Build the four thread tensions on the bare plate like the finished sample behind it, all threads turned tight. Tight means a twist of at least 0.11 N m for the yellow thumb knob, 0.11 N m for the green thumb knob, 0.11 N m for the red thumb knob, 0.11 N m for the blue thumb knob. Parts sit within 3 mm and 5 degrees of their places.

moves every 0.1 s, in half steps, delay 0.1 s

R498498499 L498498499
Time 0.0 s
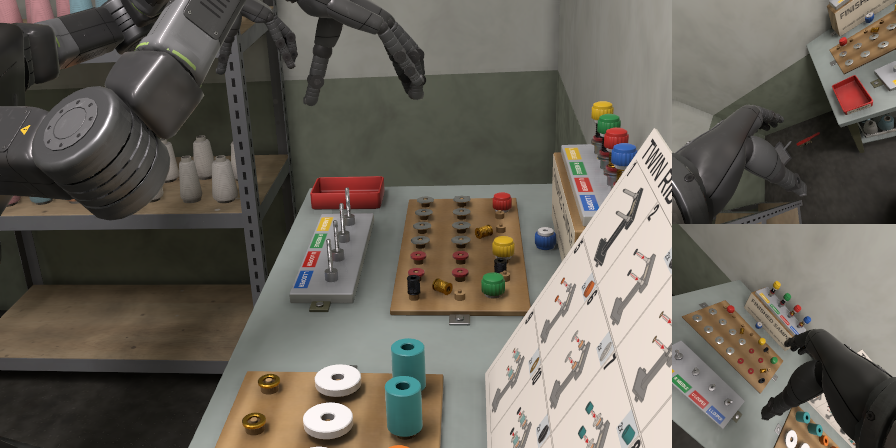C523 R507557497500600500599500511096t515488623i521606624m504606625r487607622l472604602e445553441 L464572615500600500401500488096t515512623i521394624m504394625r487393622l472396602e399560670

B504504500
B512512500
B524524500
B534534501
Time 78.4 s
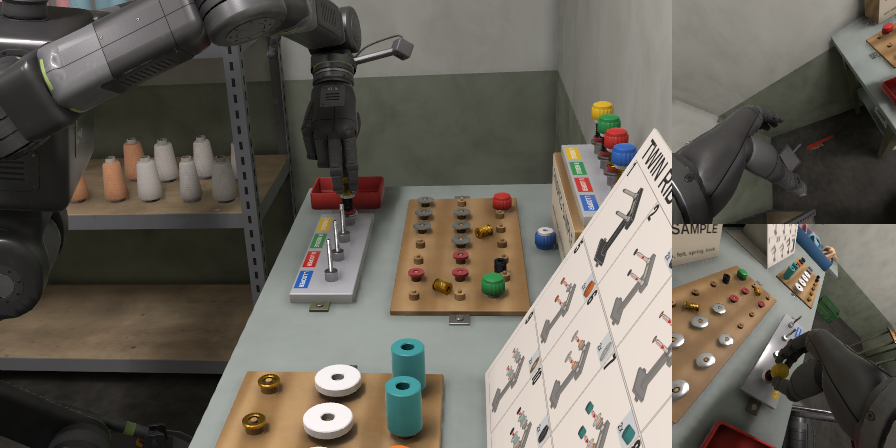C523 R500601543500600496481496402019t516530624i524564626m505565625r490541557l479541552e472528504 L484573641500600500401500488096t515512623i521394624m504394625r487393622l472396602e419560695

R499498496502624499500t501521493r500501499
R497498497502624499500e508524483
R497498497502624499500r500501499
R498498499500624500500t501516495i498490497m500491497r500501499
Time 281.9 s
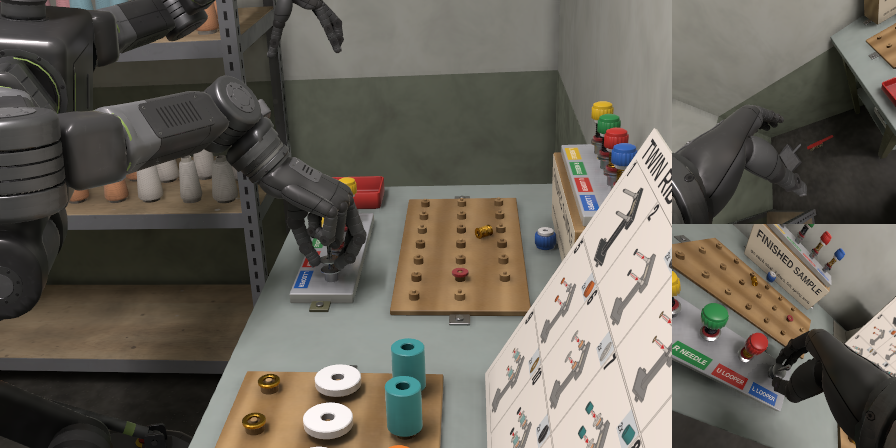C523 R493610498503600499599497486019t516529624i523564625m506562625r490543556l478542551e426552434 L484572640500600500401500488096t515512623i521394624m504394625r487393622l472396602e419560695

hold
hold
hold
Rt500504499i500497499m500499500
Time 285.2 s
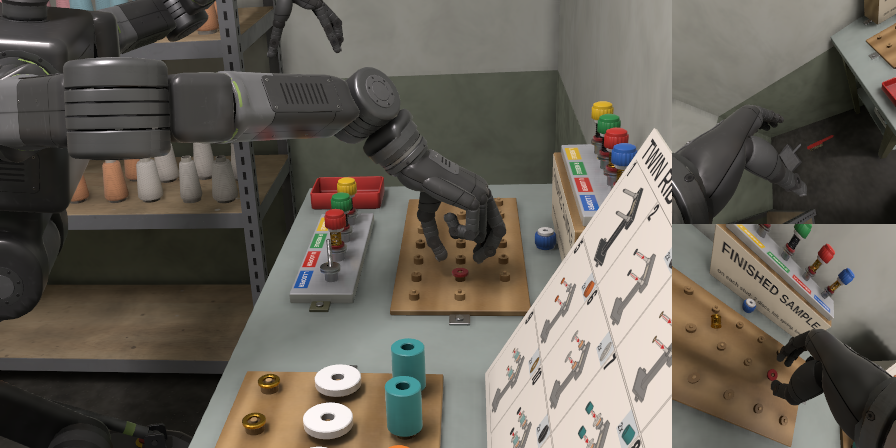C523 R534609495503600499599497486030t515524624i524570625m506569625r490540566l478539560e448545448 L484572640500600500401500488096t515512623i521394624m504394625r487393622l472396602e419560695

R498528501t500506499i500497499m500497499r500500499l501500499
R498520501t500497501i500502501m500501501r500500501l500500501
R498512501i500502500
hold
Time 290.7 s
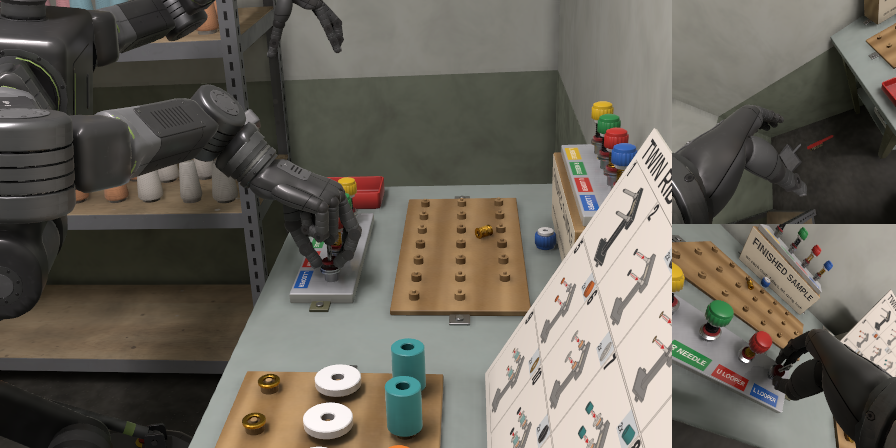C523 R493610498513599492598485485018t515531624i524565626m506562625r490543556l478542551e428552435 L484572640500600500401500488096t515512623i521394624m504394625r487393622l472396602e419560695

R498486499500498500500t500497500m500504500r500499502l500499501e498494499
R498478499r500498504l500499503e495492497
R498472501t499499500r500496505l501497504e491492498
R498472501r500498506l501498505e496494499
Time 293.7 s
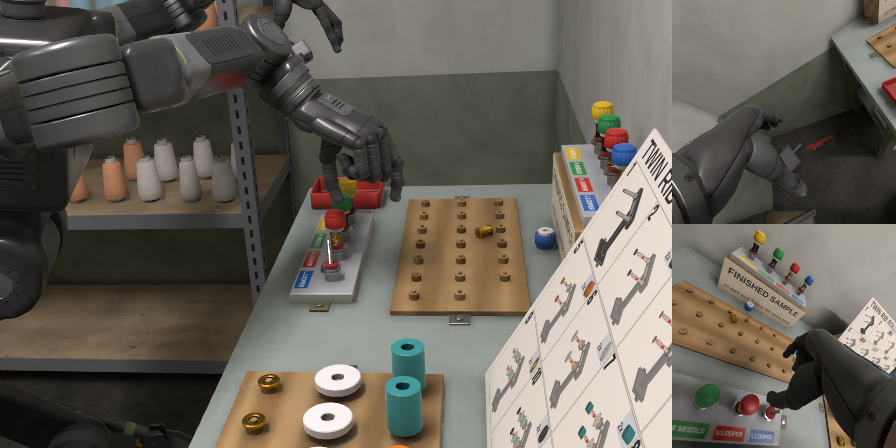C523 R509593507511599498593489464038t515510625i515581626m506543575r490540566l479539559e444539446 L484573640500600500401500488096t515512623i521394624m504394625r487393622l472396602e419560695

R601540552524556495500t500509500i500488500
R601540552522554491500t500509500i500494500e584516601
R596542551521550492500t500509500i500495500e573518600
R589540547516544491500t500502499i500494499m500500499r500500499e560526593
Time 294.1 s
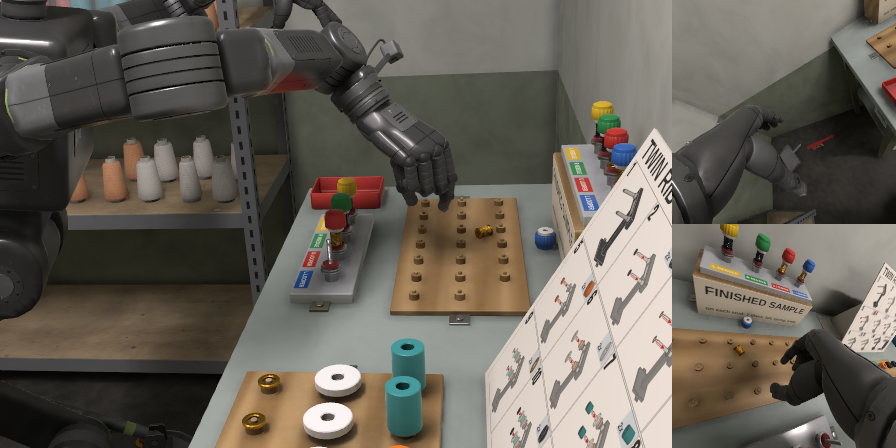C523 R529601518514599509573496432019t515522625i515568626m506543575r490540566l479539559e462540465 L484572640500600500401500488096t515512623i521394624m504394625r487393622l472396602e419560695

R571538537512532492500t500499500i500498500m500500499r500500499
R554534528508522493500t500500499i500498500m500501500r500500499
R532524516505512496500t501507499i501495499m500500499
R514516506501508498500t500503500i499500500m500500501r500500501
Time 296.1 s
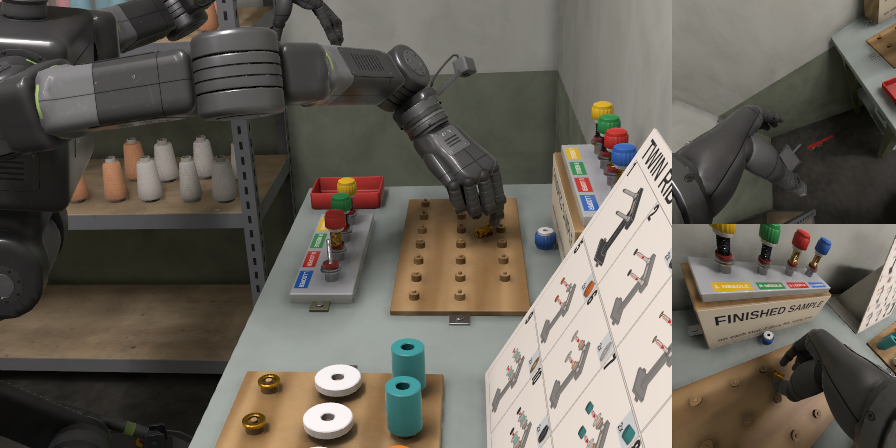C523 R547611527522597513552500415011t515528625i515565625m506544575r490540566l479539559e473547483 L484572640500600500401500488096t515512623i521394624m504394625r487393622l472396602e419560695

R498504499500504500500
R495512497500506500500
R495518497500508500500
R497520497
R498514499
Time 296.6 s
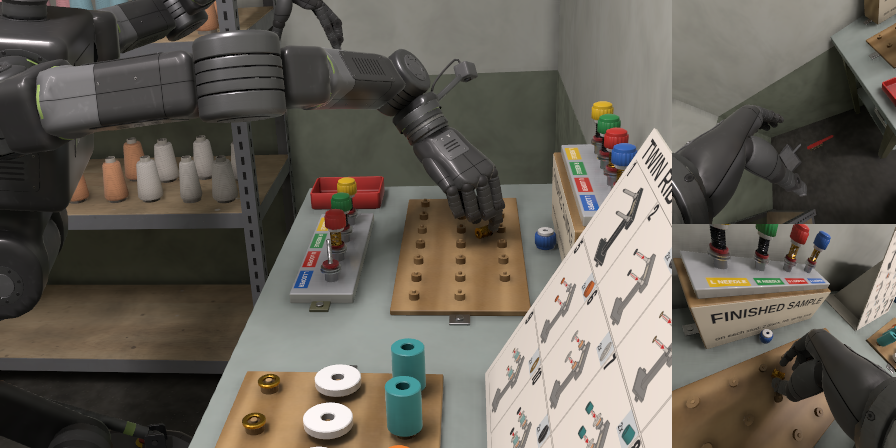C523 R546613526522597512549500413011t515528625i515565625m506544575r490540566l479539559e473548484 L484573640500600500401500488096t515512623i521394624m504394625r487393622l472396602e419560695

R498508499
hold
hold
R500498500
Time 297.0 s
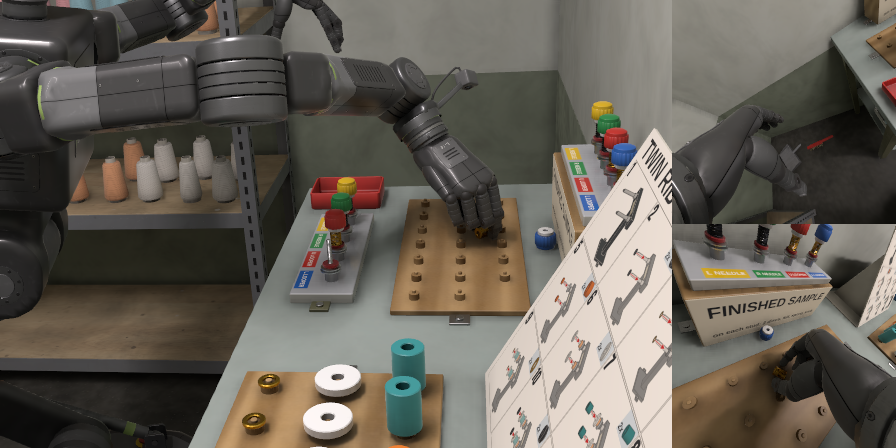C523 R546615526523597512548500413011t515528625i515565625m506544575r490540566l479539559e473549484 L484572640500600500401500488096t515512623i521394624m504394625r487393622l472396602e419560695

hold
hold
Rt500506499i500496500
hold
Rt500506500i500496500
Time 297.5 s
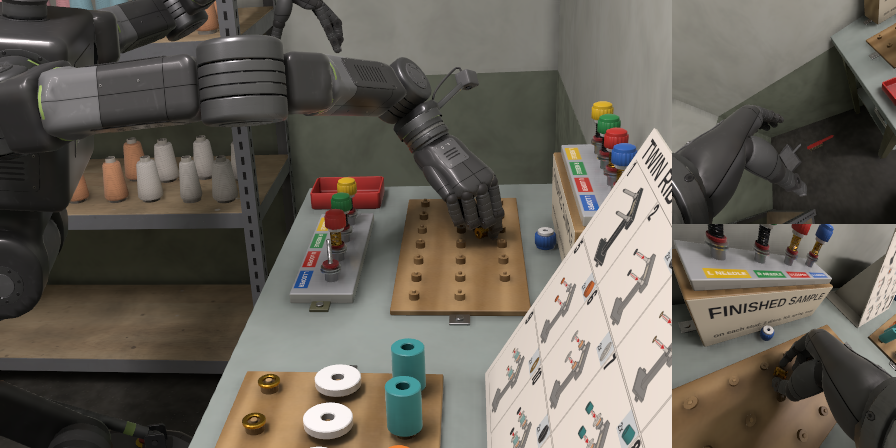C523 R546615527523597512549500413008t515531624i515563625m506544574r490540566l479539559e474549484 L484572640500600500401500488096t515512623i521394624m504394625r487393622l472396602e419560695

Ri501496500
Rt500501500i501496500
Rt500502499i500497499m500500499r500500499
Rt500505498i500496498m500500497r500500497l500500498
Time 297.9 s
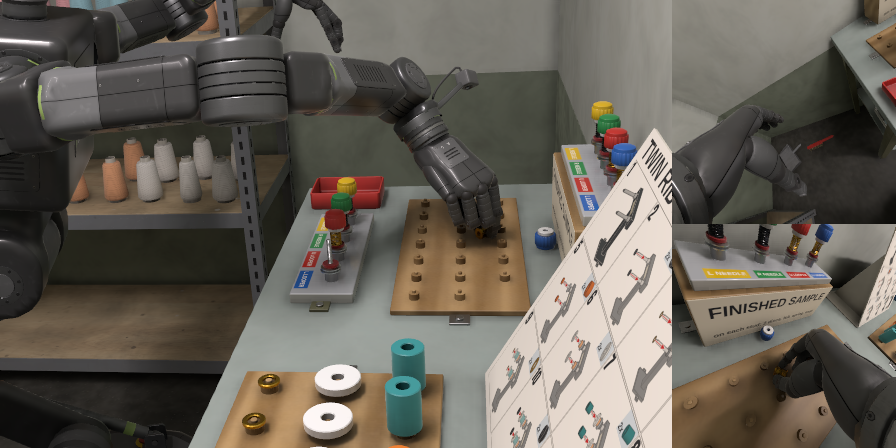C523 R546615527523597512548500413004t515533625i516560626m506544574r490540566l479539559e474549484 L484572640500600500401500488096t515512623i521394624m504394625r487393622l472396602e419560695

hold
R498494499t501507498i501495499m500500497r500500497l500500497
R498488499m500500497r500500497
R498476494i501494499m500500497r500500497l501501498
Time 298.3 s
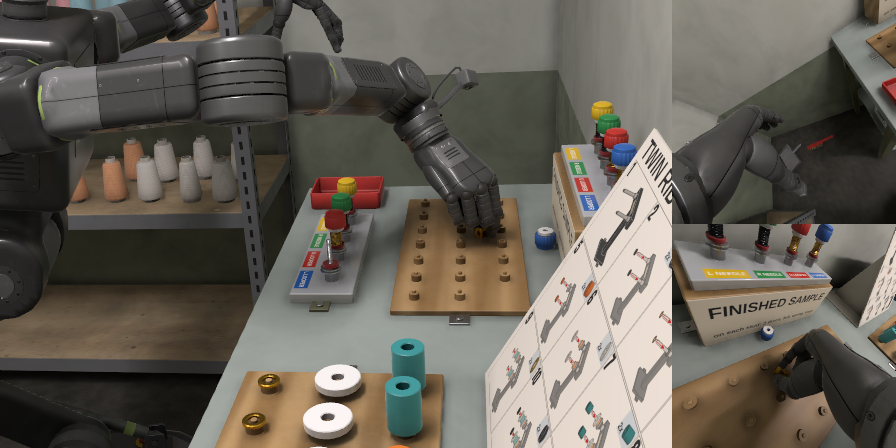C523 R546615526523597512548500413003t515534624i516560625m506544571r490540563l479539557e474549484 L484573640500600500401500488096t515512623i521394624m504394625r487393622l472396602e419560695

R499468488500496500500m500500497l501501498
R499468469500488500500
R499478446500476500500m500500497r500501498l500501498
R500488423500466500500
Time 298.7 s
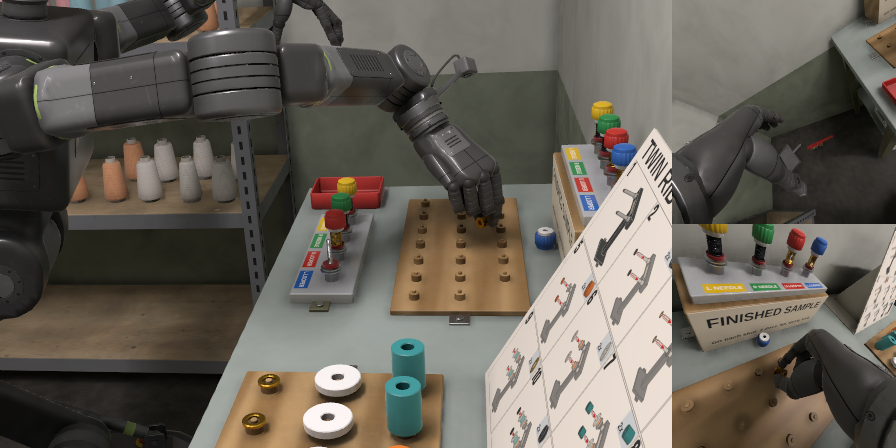C523 R547610523522597513553500415003t515534624i516560625m507544568r490540561l479540555e472547481 L484573641500600500401500488096t515512623i521394624m504394625r487393622l472396602e419560695

R501496410500454500500
R504498405500446500500
R504500405501440502500
R504502405501438502500
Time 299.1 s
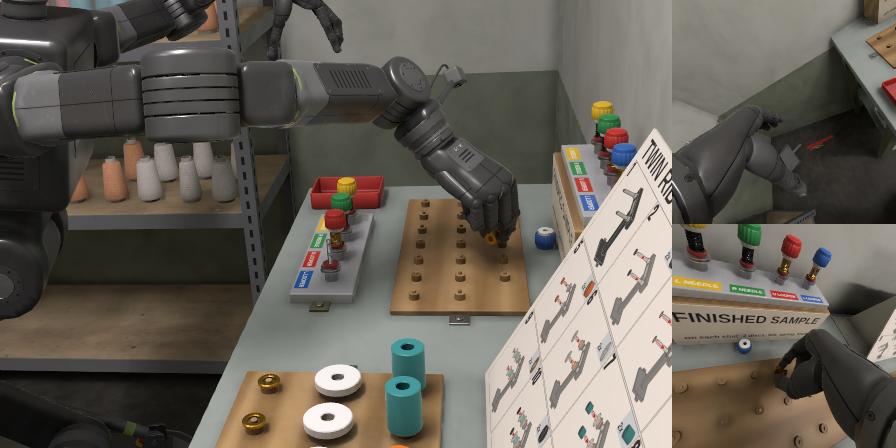C523 R547609506516597519576500435003t515534624i516560625m507544566r490541559l479541553e463547464 L484572640500600500401500488096t515512623i521394624m504394625r487393622l472396602e419560695

R502502408500440500500
R504502405499444498500
R503500412499450498500
R502500422499460498500e474508476
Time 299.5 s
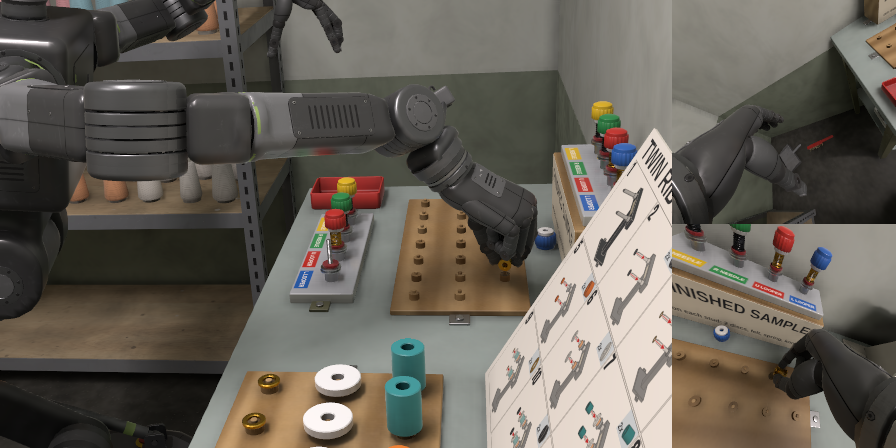C523 R548610489507597524595500469003t515534624i516560625m507544566r490541559l479541553e452551450 L484572640500600500401500488096t515512623i521394624m504394625r487393622l472396602e419560695

R501500439498472499500e483506486
R501500460498484499500
R499504482
R497504497
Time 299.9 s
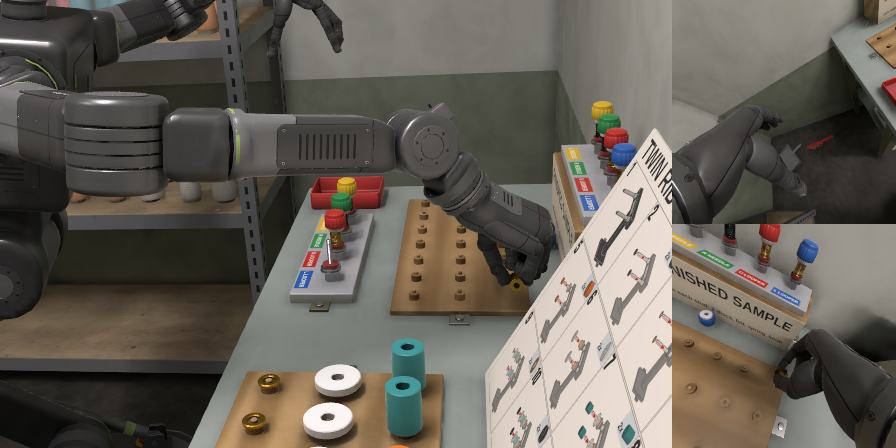C523 R548611478504597524599500485003t515534624i516560625m507544566r490541559l479541553e447552446 L484572640500600500401500488096t515512623i521394624m504394625r487393622l472396602e419560695

hold
hold
R498498501
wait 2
R499504502
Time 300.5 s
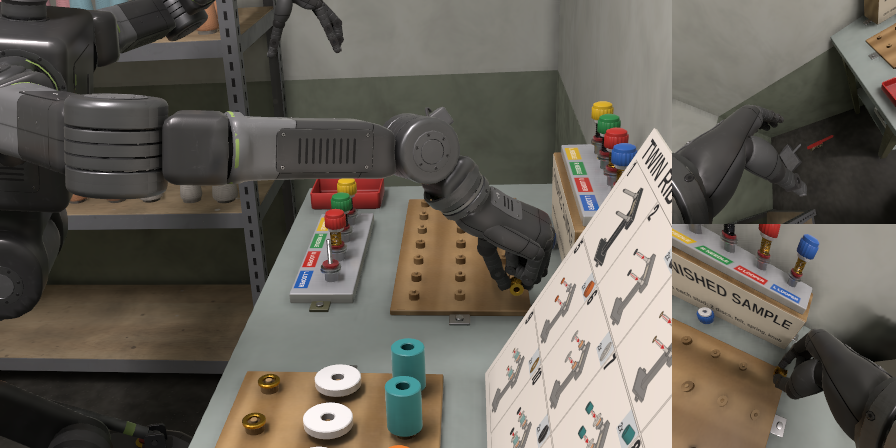C523 R548612478504597524599500485003t515534624i516560625m507544566r490541559l479541553e447553446 L484572640500600500401500488096t515512623i521394624m504394625r487393622l472396602e419560695

R497510503
R496514501
R498514501
R498510501
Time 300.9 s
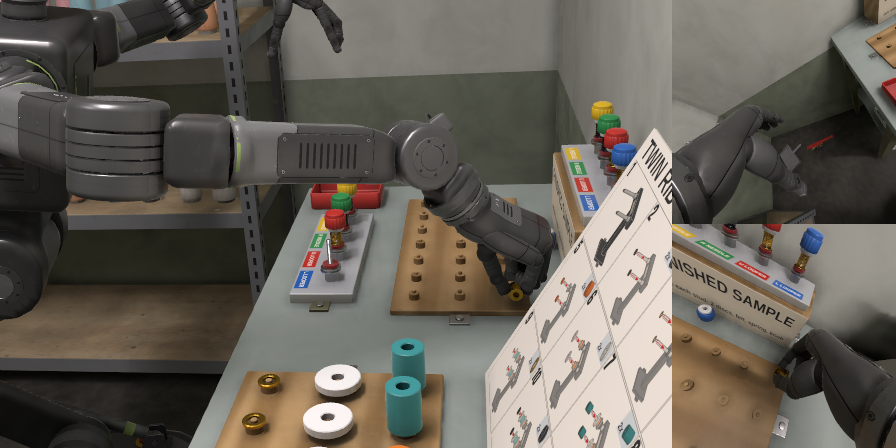C523 R548614478504597524599500485003t515534624i516560625m507544566r490541559l479541553e447554446 L484572640500600500401500488096t515512623i521394624m504394625r487393622l472396602e419560695

R498506501
hold
hold
R498498501
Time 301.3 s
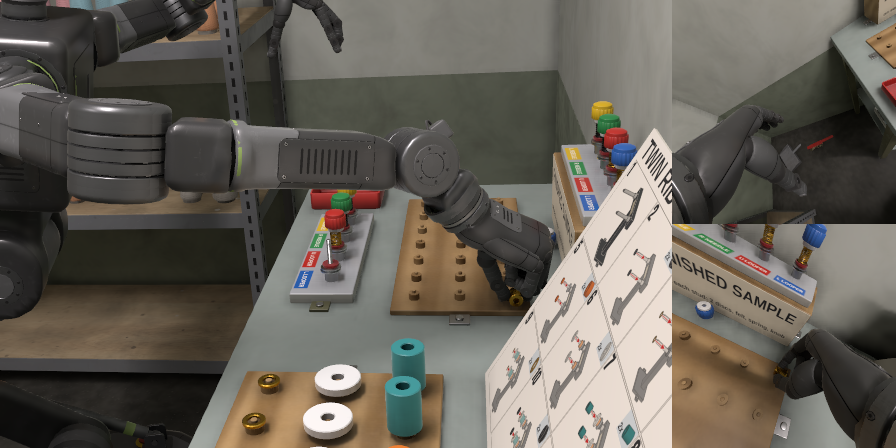C523 R548616478504597524599500485003t515534624i516560625m507544566r490541559l479541553e448554446 L484572640500600500401500488096t515512623i521394624m504394625r487393622l472396602e419560695

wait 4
R499498502
hold
hold
hold
Rt501504499i500496499r500501500
Rt500501500i500499500
Rt500499500i500501500r500499500
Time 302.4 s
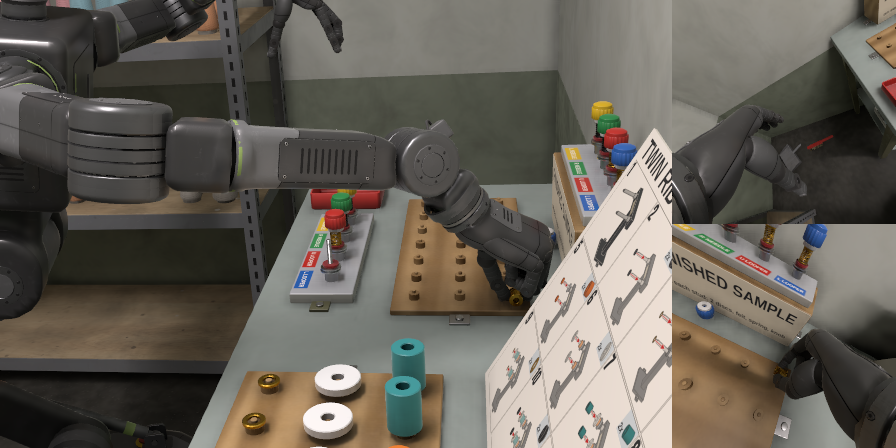C523 R548616478504597524599500485003t516534624i516560626m507544566r490541559l479541553e448554447 L484572640500600500401500488096t515512623i521394624m504394625r487393622l472396602e419560695

Rt500499500i500501500r500499500
Rt500498500i500502500
Rt500498500i500503500
Rt500494500i500506500m500500501r500500501l500500501
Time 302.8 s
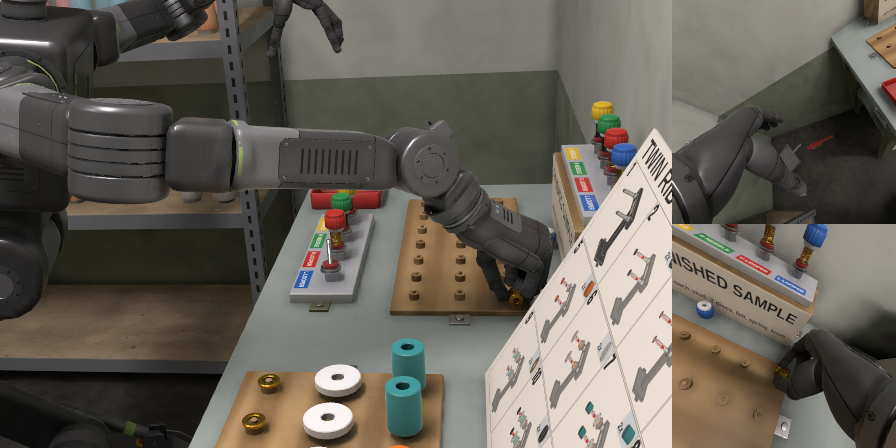C523 R548616478504597524599500485006t515532624i516562626m507544566r491540559l479541553e448554447 L484572640500600500401500488096t515512623i521394624m504394625r487393622l472396602e419560695

Rt500493500m500501503r500500502l500498503
Rt500495500i499504500m500501504
Rm500501504r500500502l500498503
Rm500500502r500500502l501499502
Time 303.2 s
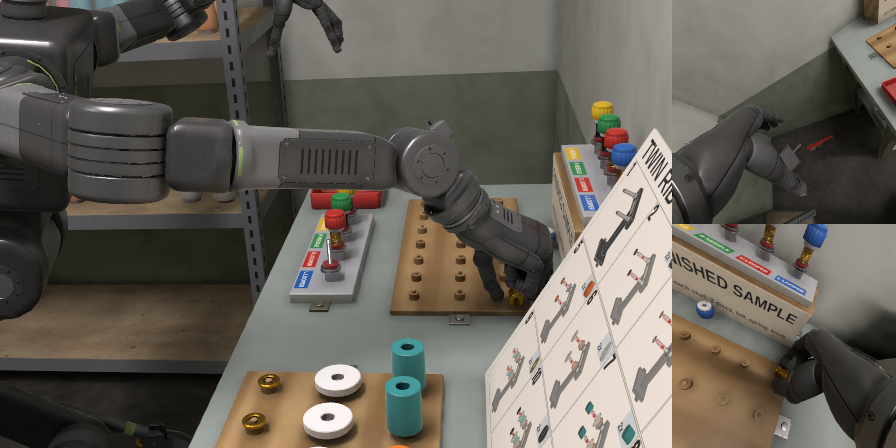C523 R548616478504597524599500485015t515526624i515568626m507545569r491540561l479539556e448554447 L484572640500600500401500488096t515512623i521394624m504394625r487393622l472396602e419560695

Rm500500502l500500502
Rm500500502r499500502
Rr499500502l500500502
Rm499500502
Rr500500502
R498492501
R498482501m500499501
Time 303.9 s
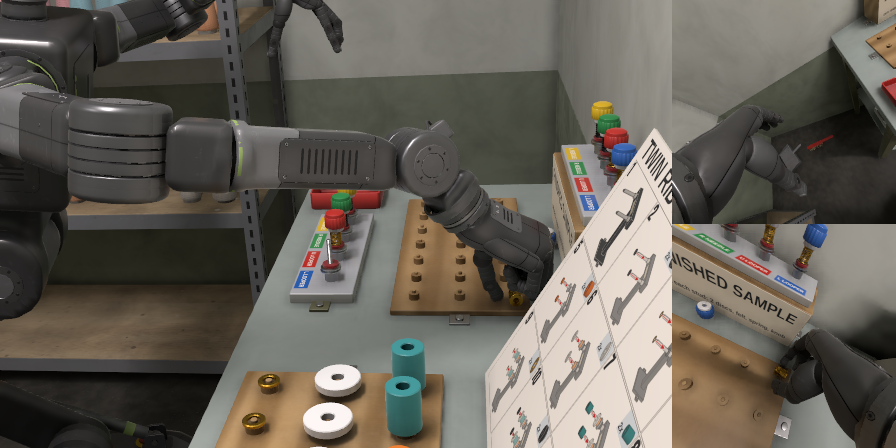C523 R548616478504597524599500485015t515526624i515568626m506544573r490540565l479539559e448554447 L484572640500600500401500488096t515512623i521394624m504394625r487393622l472396602e419560695

R498470501r500500501
R496464501
R497466503
R499476502
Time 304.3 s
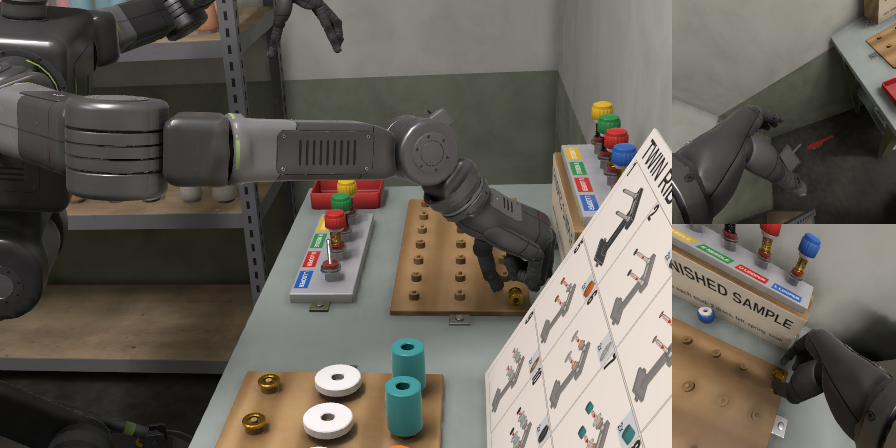C523 R548612478504597524599500485015t515526624i515568626m506543574r490540566l479539560e447553446 L484572640500600500401500488096t515512623i521394624m504394625r487393622l472396602e419560695

hold
R498494501
hold
hold
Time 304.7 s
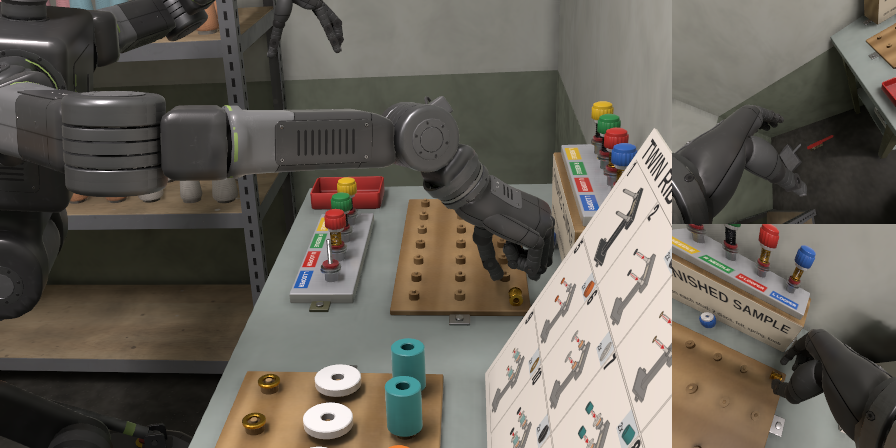C523 R548609478504597524599500485015t515526624i515568626m506543574r490540566l479539560e447552446 L484572640500600500401500488096t515512623i521394624m504394625r487393622l472396602e419560695

hold
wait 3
R498492501t500501500i500497499
R498486499504500501500t500505499i501493498m500500498r500500498l500501498
R497496497526502497500t500501500i500498500m500500501r500501500l500501500
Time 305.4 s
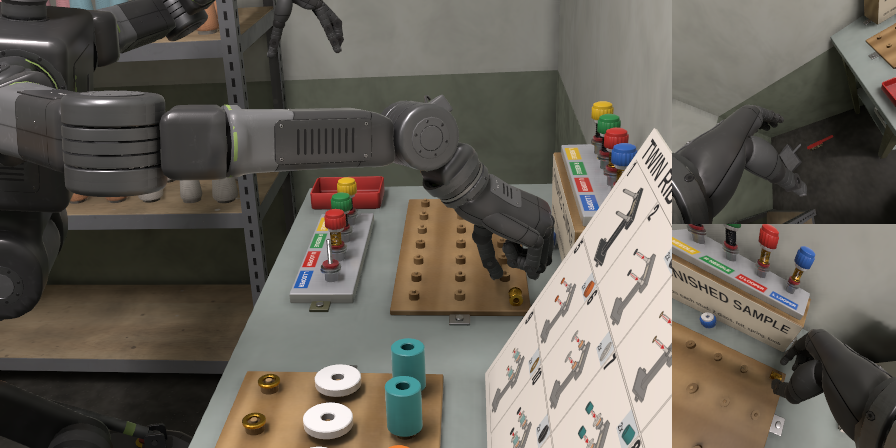C523 R548608478504597524599500485014t515526624i515567625m506543574r490540566l479539559e447552446 L484572640500600500401500488096t515512623i521394624m504394625r487393622l472396602e419560695

R496514493550504492500t500504499i500496499m500500499r500500499l500501499
R496526487562504490500i500497500m500500497r500500497l501500498
R496522487557504489500t500500501i500501501m500500501r500500501l501500501
R498512492540504493500t500500501i500499500m500500501r500500501l501500501
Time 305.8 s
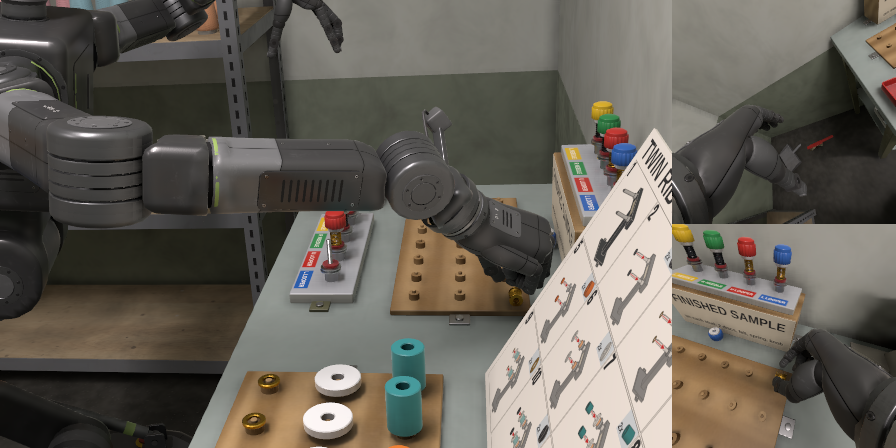C523 R548610478508585552599501484008t515530623i516562624m506543571r490540564l479539558e443558443 L484572640500600500401500488096t515512623i521394624m504394625r487393622l472396602e419560695

R497506497522504496500t500498501i500503501l500500502
Rm500500501r500500501
Ri499502500
hold
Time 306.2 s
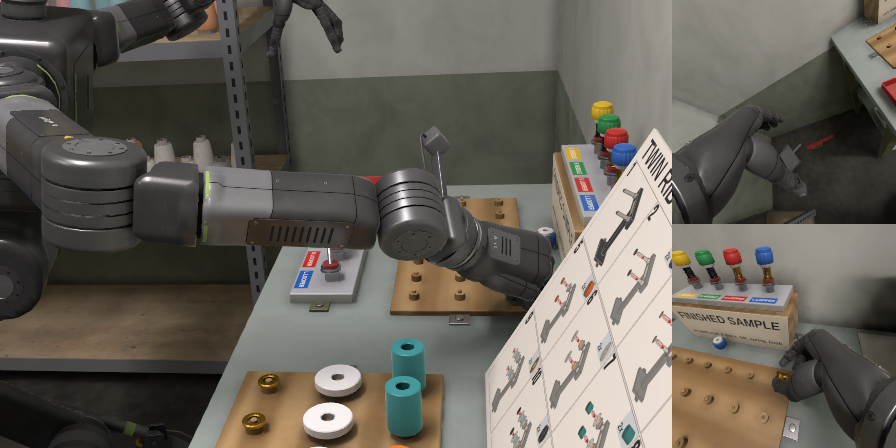C523 R548612477511576563598500482011t515528624i516565626m506543574r490540566l479539559e441563442 L484572640500600500401500488096t515512623i521394624m504394625r487393622l472396602e419560695

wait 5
R501504502499496498500
R501510502499494498500
R501518502500492500500
R499518502
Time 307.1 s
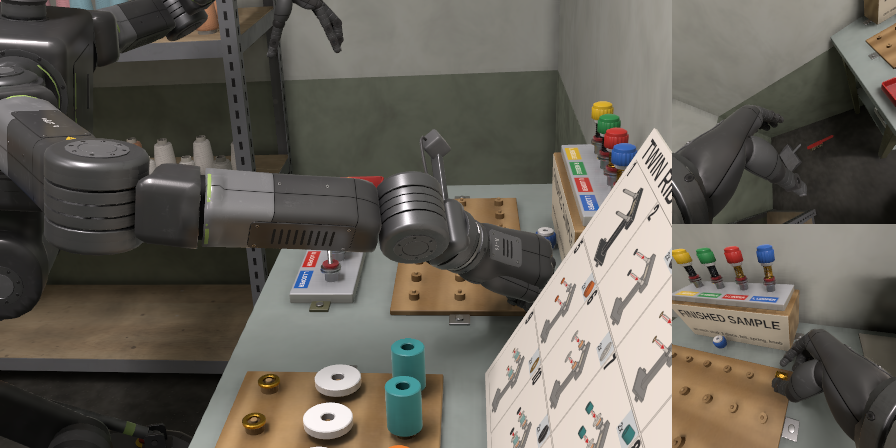C523 R548613477511577563599500484011t515528624i515565625m506543574r490540566l479539560e442564442 L484572640500600500401500488096t515512623i521394624m504394625r487393622l472396602e419560695

R498514501
R498506501e501514502
hold
R498500501
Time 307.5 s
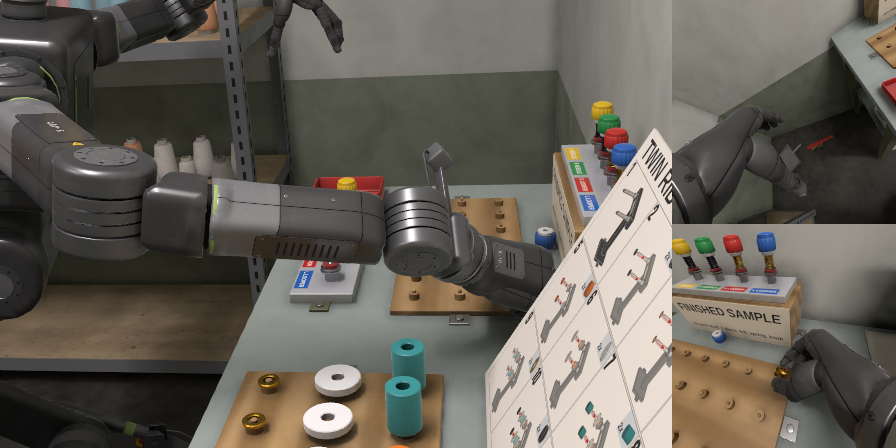C523 R548616478509576564599500486011t516528624i515565625m506543574r490540566l479539560e443566443 L484572640500600500401500488096t515512623i521394624m504394625r487393622l472396602e419560695

Rt499500500
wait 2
Rt499505500i501496500
hold
Rt499505500
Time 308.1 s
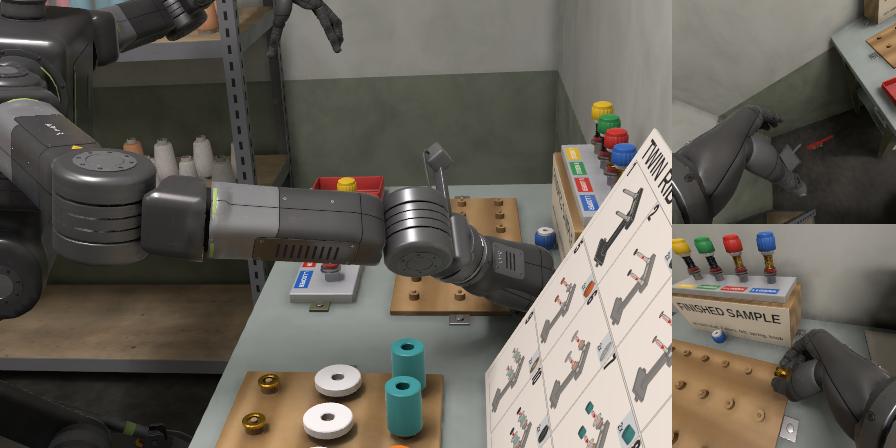C523 R548616477509576564599500486009t516529625i515563625m506543574r490540566l479539560e443567443 L484572640500600500401500488096t515512623i521394624m504394625r487393622l472396602e419560695

Rt499505499i500496500
Rt499505499i500496500
Ri500496500
Rt499503499i500498499
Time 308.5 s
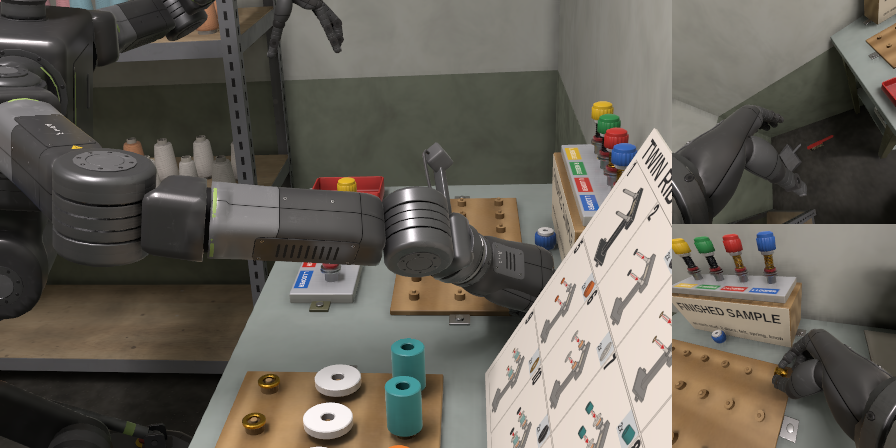C523 R548616477509576564599500486004t516533624i516560626m506543574r490540566l479539560e443567443 L484572640500600500401500488096t515512623i521394624m504394625r487393622l472396602e419560695

Rt499505498i500495498m500500497r500500497l500500498
R498494501
R498488501t500507499i501494499m500500497r500500497l501500497
R499482504484500503500t500505499i501495499m500500497r500500497
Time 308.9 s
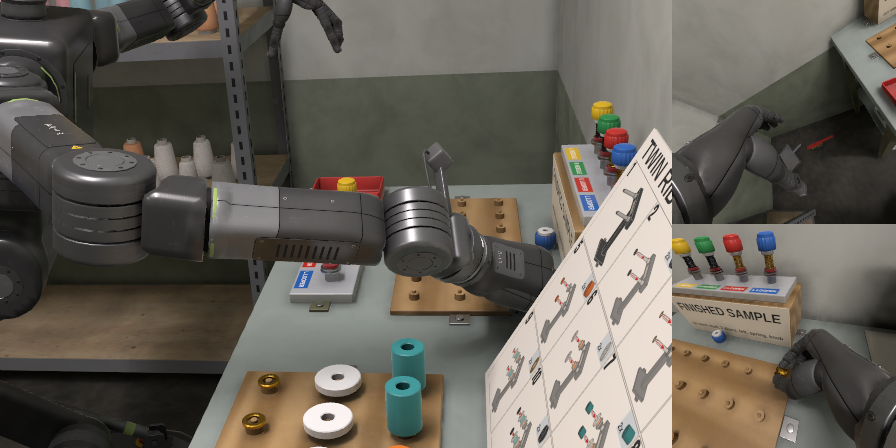C523 R548616477509577564599500486003t516533624i516560625m506543572r490540564l478539558e443567443 L484572640500600500401500488096t515512623i521394624m504394625r487393622l472396602e419560695

R498480509456500507500i500496499m500500497l501501498
R500482513432498509500r500501498l500501498
R500486515422500510500
R500490515418500511500i501496499
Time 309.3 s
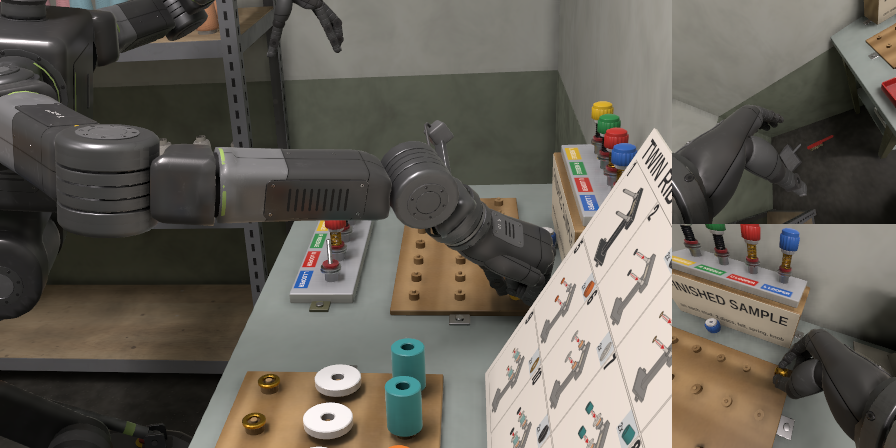C523 R548614478505592538599501487003t516534624i516560626m506543569r490541561l479540555e445560444 L484572640500600500401500488096t515512623i521394624m504394625r487393622l472396602e419560695

R501490512418500511500
R501494512416500512500i501495498e559456560
R501496512416500512500t501505499i501494498m500501499r500500499e565458573
R500498515416500512500t501506499m500501498l500500499e565470581
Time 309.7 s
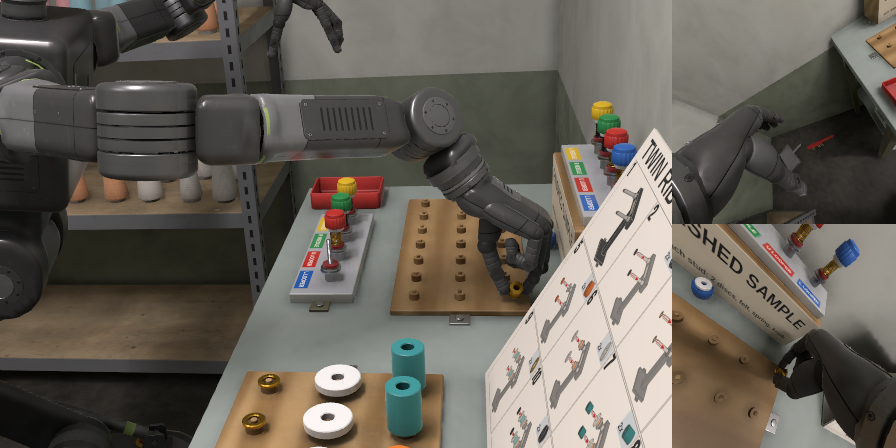C523 R548613478497599485599500486003t516534624i516560625m506543569r490541561l479540555e454551452 L484573640500600500401500488096t515512623i521394624m504394625r487393622l472396602e419560695

R500498515418500511500e566482589
R500500513424500510500r500501499
R500496513436500508500
R497498511458500506500t500505499i500495499
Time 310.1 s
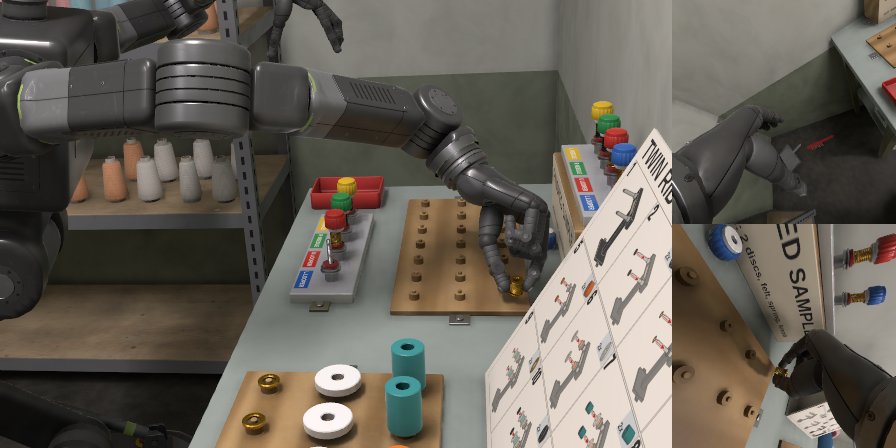C523 R548612479491578438599500486003t516534625i516559625m506544567r490541560l478540554e465547468 L484573640500600500401500488096t515512623i521394624m504394625r487393622l472396602e419560695

R496502507478500504500i500496499
R496504501m500499501r500500501
Rl500500501
hold
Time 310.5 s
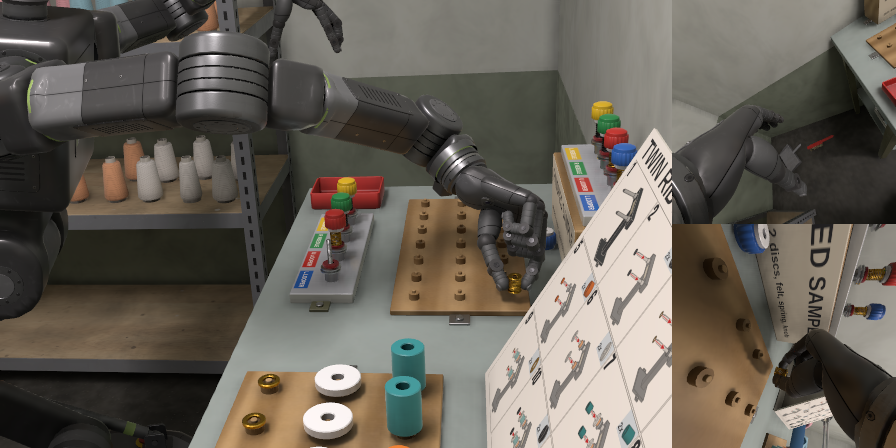C523 R548612480490568427599500486003t516534625i516560626m507544567r490542560l478540554e470547475 L484572640500600500401500488096t515512623i521394624m504394625r487393622l472396602e419560695

hold
R498506501500500494500
R497512503499500488500
R497516503499500488500
R498512501500500492500
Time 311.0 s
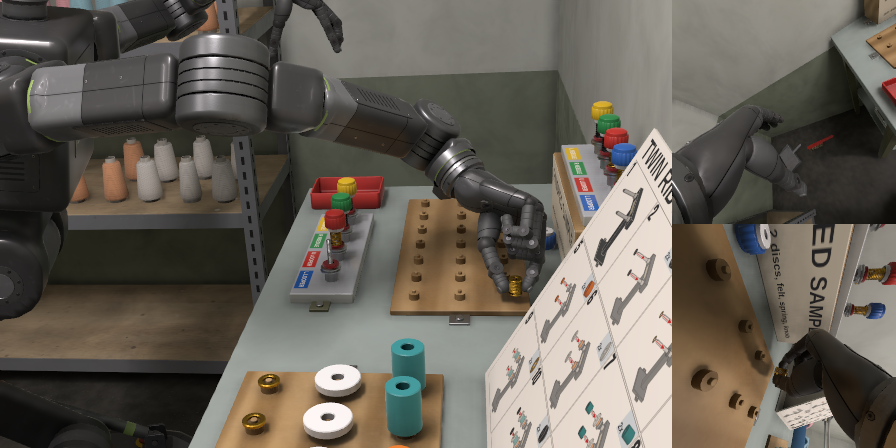C523 R548614480492568427599496486003t516534625i516560626m507543568r490542560l478540555e470548475 L484572640500600500401500488096t515512623i521394624m504394625r487393622l472396602e419560695

R498510499
R498506499499500498500
hold
hold
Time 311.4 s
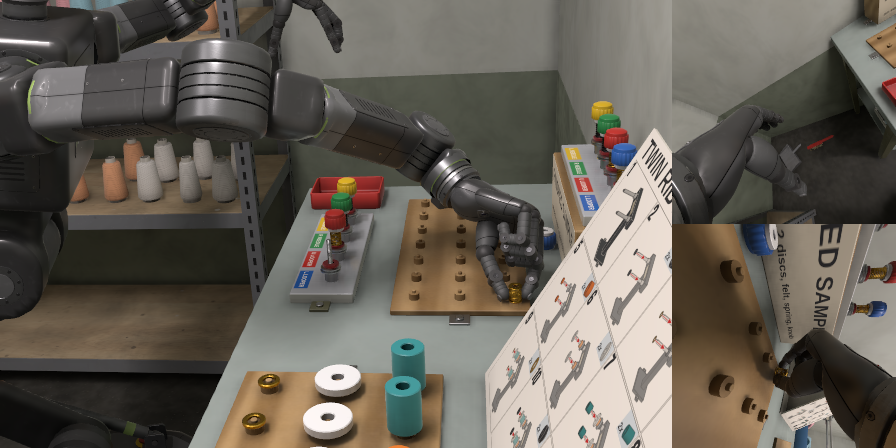C523 R548616480495568427599493486003t515534625i516560626m507543568r490542560l478540555e470549475 L484572640500600500401500488096t515512623i521394624m504394625r487393622l472396602e419560695

Rt503504499
hold
hold
Rt501502499i500497499
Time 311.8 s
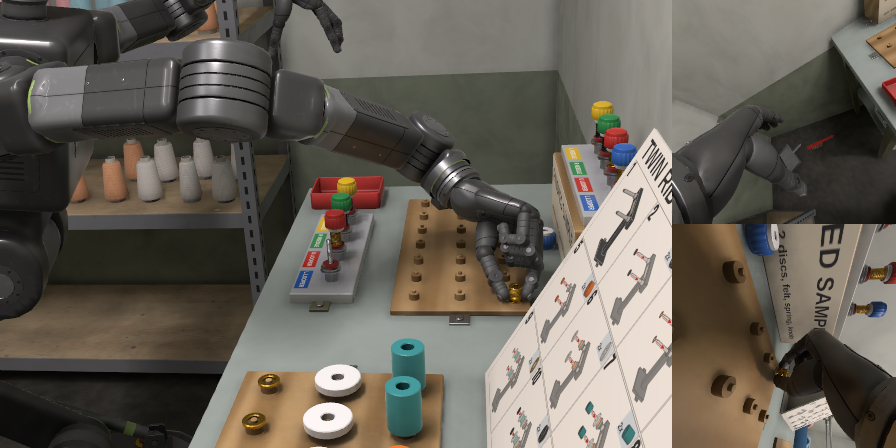C523 R548616480495568427599493486003t515534625i516560626m507543568r490542560l478540555e470549475 L484572640500600500401500488096t515512623i521394624m504394625r487393622l472396602e419560695

Rt499500500i500499500
Rt500499500i500501500
Rt500498500i500502500
Rt501497500i500502500
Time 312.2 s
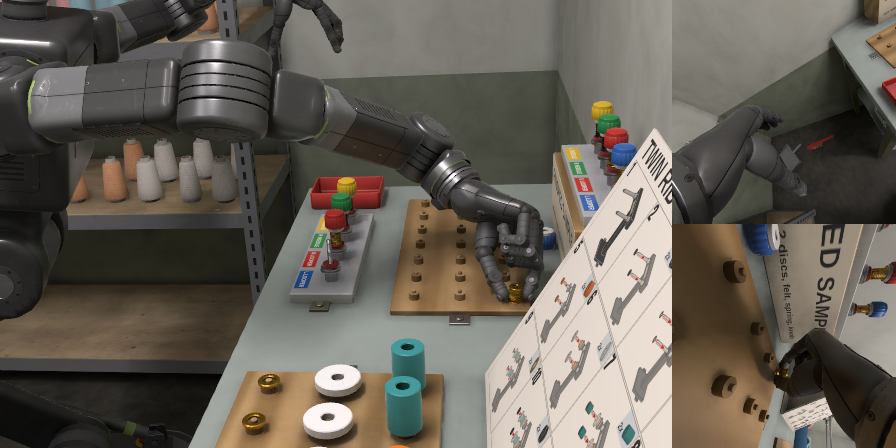C523 R548616480495568427599493486004t514533625i515561626m507544568r490542560l478540555e470549475 L484573640500600500401500488096t515512623i521394624m504394625r487393622l472396602e419560695

Rt501496500i500503500
Rt501491500i499506499m500500502r500500502l500500502
Rt502491500r500498503l501499503
Rt502491500m500501504r500498503
